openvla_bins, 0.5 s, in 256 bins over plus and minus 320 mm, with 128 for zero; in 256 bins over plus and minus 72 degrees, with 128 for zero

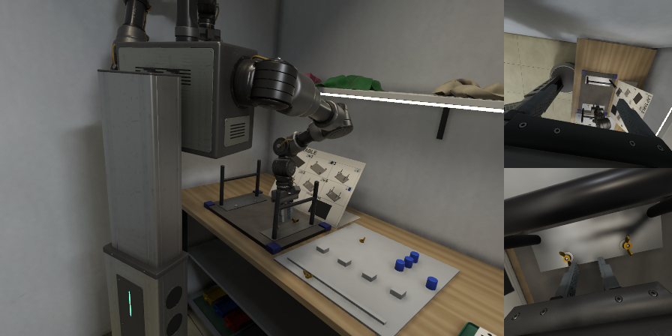R 138 202 1205, 5 99 15, -77 14 -62, 36. L -196 -463 1259, -7 96 28, 83 -11 55, 110. Base. Camera 573, 6 -96 -29

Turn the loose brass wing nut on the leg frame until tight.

141 129 129 128 127 128 84 128 128 128 128 128 128 255 128 128 128
